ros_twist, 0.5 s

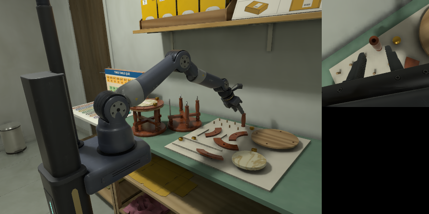R 819 -133 119, 58 -19 -79, -31 -95 0, 42. Base. Camera -372 -746 583, 65 70 -31, 72 -69 -7

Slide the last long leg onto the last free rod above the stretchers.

twist: {linear: {x: 0.046, y: -0.016, z: -0.061}, angular: {x: 0.00, y: 0.00, z: 0.00}}
gripper: {position: 0.042}
cmd_vel: {linear: {x: 0.000, y: 0.000}, angular: {z: 0.000}}
